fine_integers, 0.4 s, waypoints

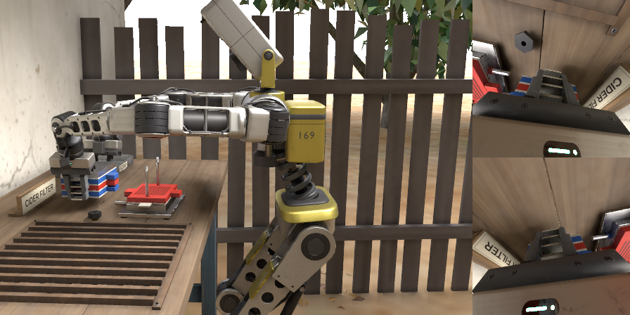R 553 -59 58, 3 21 -98, -99 13 0, 31. L 576 124 59, -3 -21 -98, 99 -13 0, 31. Base. Camera 164 1500 461, -2 -98 -21, -100 2 0
55275,-5889,5829,-19667,22317,2112,3140,57575,12408,5925,22482,19778,-2374,3144,0,0,0

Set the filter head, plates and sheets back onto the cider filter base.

47995,-4686,15472,-19690,22297,2060,9,50372,13611,15234,22421,19783,-2407,0,-4,3,4
